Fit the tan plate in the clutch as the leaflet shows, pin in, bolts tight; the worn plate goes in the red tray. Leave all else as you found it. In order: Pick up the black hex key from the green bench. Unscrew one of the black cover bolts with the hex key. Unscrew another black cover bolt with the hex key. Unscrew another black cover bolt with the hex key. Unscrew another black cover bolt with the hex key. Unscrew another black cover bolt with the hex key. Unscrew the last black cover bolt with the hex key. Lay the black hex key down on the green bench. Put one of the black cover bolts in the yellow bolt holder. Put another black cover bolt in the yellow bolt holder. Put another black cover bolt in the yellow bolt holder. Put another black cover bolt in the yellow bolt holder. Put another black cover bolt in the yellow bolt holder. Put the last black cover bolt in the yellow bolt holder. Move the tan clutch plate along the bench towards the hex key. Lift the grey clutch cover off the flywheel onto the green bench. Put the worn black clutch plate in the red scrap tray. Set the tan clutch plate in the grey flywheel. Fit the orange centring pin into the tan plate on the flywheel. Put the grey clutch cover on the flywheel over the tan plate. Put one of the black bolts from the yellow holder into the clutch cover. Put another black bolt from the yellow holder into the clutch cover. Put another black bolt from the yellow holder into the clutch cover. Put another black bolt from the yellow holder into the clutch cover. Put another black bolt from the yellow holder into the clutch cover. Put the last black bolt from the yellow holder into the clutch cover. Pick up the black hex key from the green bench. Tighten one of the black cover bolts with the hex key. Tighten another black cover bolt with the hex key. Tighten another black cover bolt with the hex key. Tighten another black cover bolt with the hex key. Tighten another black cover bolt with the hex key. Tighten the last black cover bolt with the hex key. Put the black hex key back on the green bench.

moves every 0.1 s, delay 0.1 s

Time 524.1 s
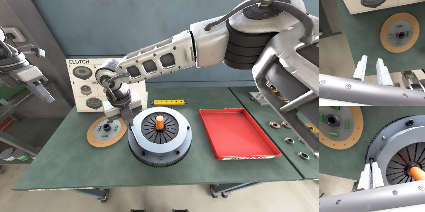C545 R470589310500600500592500538005e538511300 L395568324500600500594500465024e374534258 E500545

R497501500500557500500
R497501501500557500500
R498501502500557500500
R498500502500557500500
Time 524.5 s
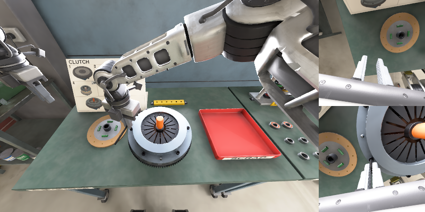C545 R469590310500600500589500454005e534506297 L395568324500600500594500465024e374534258 E500545

R498500502500544500500
R499500500500521500500
R500500500500506500500
hold
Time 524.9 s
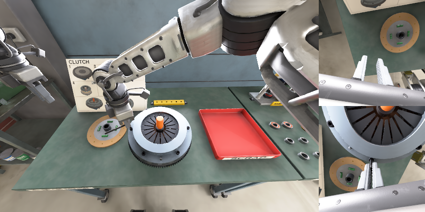C545 R468590310500600500545500411005e532503295 L395568324500600500594500465024e374534258 E500545

hold
R500501500500498500500
R500502500500497500500
R500503500500495500500
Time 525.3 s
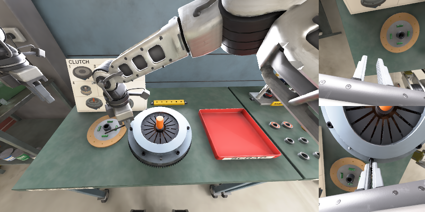C545 R468590311500600500546500411005e531504295 L395568324500600500594500465024e374534258 E500545

R500503500500494500500
R501502499500484500500
R501501499500464500500
R502500498500451500500
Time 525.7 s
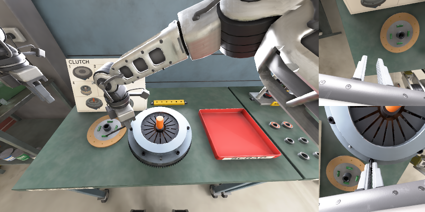C545 R469591310500600500564500423005e533506296 L395568324500600500594500465024e374534258 E500545

R503500499500447500500
R503500499499446500500
R503500500499446500500
R503500500500447500500
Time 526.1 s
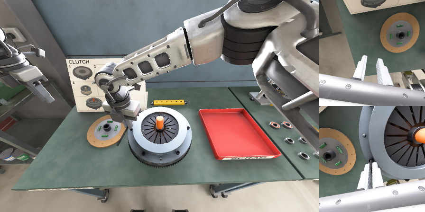C545 R470591310500600500600500493005e536510299 L395568324500600500594500465024e374534258 E500545

R503500501500447500500
R502500501500446500500
R502500502500446500500
R502500502500446501500e505507503
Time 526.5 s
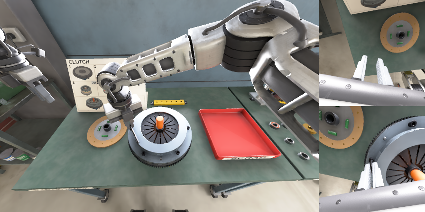C545 R471591310501600500574500567005e539515301 L395568324500600500594500465024e374534258 E500545

R501500503500446501500
R500500503500446500500
R500500503500446500500
R499500503500446500500
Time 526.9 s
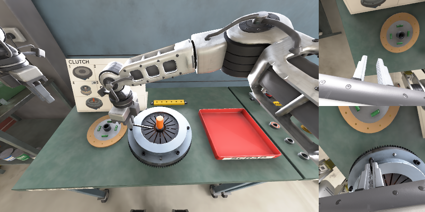C545 R472591311500600500512500599005e540517302 L395568324500600500594500465024e374534258 E500545

R499500503500447501500
R498500502500447501500
R497500502500446500500e498504500
R497500502500446500500
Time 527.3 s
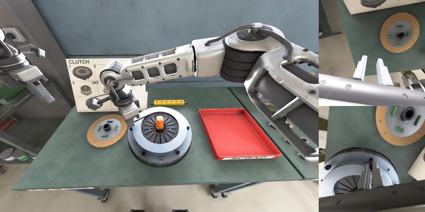C545 R471591312499600500429500570005e541521302 L395568324500600500594500465024e374535258 E500545

R497500501500446500500
R497500501500446500500
R497500500500446500500
R497499499500458500500
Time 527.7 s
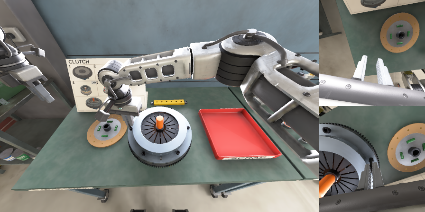C545 R470591313500600500400500496005e540523302 L395568324500600500594500465024e374534258 E500545

R499500500500480500500
R500500500
hold
hold
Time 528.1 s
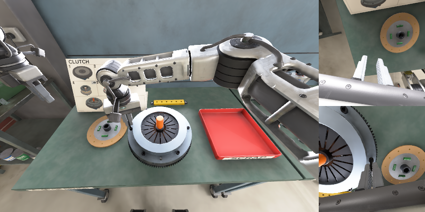C545 R469591313500600500405500469005e540524302 L395568324500600500594500465024e374534258 E500545

hold
R500498500500502500500
R500496500500504500500
R500493500
R500491500500502500500
